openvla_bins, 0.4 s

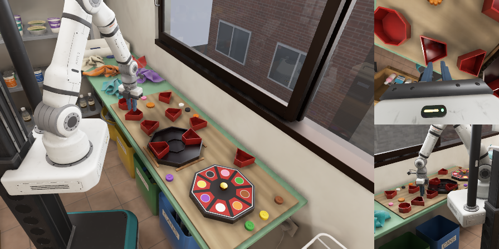R -284 -86 1221, -6 80 60, 92 28 -28, 20. Base. Camera 1601, 6 -79 -61

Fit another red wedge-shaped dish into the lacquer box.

113 121 151 127 124 126 46 128 128 128
